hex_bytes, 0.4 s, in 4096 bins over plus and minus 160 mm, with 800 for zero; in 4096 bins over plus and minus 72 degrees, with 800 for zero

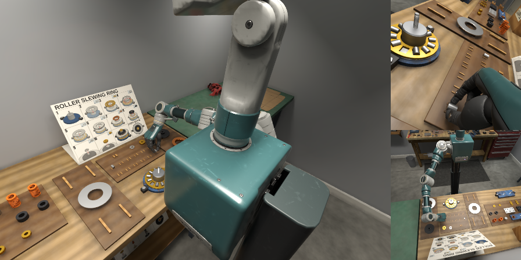R -134 727 830, 15 98 -14, -64 -1 -77, 2, tips 15 35 125, 16 59 125, 7 44 67, -10 41 60, -21 40 54. Base. Camera 757, 6 57 82, 99 -11 0

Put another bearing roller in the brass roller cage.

9328757B07E47D5958FFF7FD7EF7FE7F481380B80180180F80180F80A800800800800800800
